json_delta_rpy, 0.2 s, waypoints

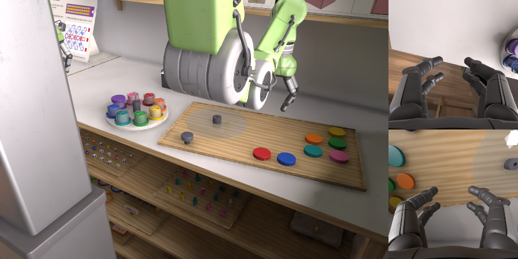R 556 -183 891, -1 1 -100, -4 100 1, 58, tips 18 -37 147, 18 37 146, -18 37 146, -18 -36 146. L 328 496 935, 0 0 -100, 23 -97 0, 40, tips 18 28 147, 18 -28 147, -18 -28 146, -18 28 147. Base. Camera -256 -385 1277, 74 43 -52, 51 -86 1

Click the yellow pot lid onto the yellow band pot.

{"right": {"position": {"x": 16.4, "y": -51.6, "z": -3.7}, "rotation": {"roll": -0.4, "pitch": -0.2, "yaw": -0.1}, "thumb": {"thumb_x": 0.0, "thumb_y": -0.1, "thumb_z": 0.0}, "index": {"index_x": 0.0, "index_y": 0.2, "index_z": -0.2}, "middle": {"middle_x": 0.0, "middle_y": -0.3, "middle_z": -0.2}, "ring": {"ring_x": 0.0, "ring_y": -0.7, "ring_z": 0.1}}, "left": {"position": {"x": 0.0, "y": 0.1, "z": -0.1}, "thumb": {"thumb_x": -0.1, "thumb_y": 0.2, "thumb_z": 0.3}, "index": {"index_x": 0.0, "index_y": 0.4, "index_z": -0.2}, "middle": {"middle_x": 0.0, "middle_y": -0.1, "middle_z": -0.1}, "ring": {"ring_x": 0.0, "ring_y": 0.6, "ring_z": 0.2}}, "base": {"forward": 0.1, "left": 0.1, "turn_left": 0.0}}
